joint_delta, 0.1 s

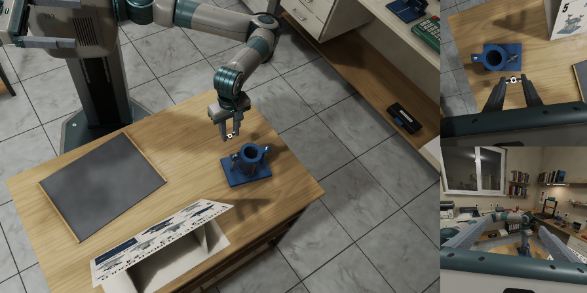R joints 75 13 -21 138 -97 72 36, 367 71 1361, 6 100 -7, 100 -6 -6, 128. L joints 80 74 -66 112 -96 105 55, 516 502 998, 8 12 -99, 33 -94 -9, 37. Torso joints 669. Base. Camera 1174 267 2052, -50 16 -85, 15 98 10

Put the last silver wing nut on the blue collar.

L496506504426504505543463 B500500500
